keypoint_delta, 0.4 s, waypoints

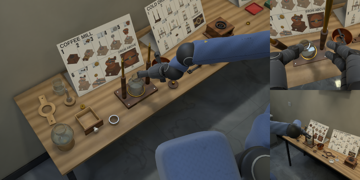R 67 1076 904, -32 73 60, 92 10 37, 57, tips 0 -41 177, 15 39 179, -15 39 179. Base. Camera 2059, 0 81 59, 100 0 0

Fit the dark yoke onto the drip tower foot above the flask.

R500500500413491465588510536t500451500i500550500m500550500 B500500500
